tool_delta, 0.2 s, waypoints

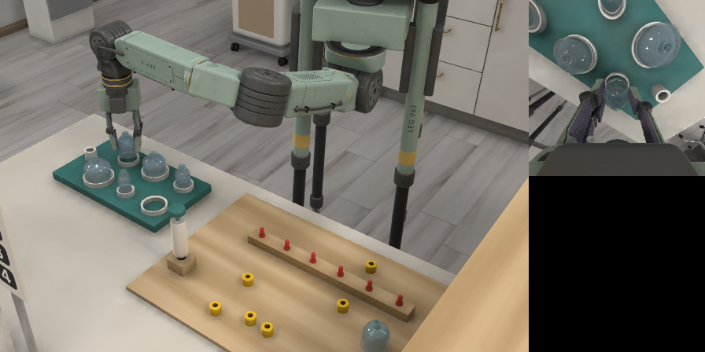R -310 807 1264, 0 100 0, -100 0 -6, 38. Camera 883, 0 58 81, 100 0 0

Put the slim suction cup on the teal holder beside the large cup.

R499500507500500500463
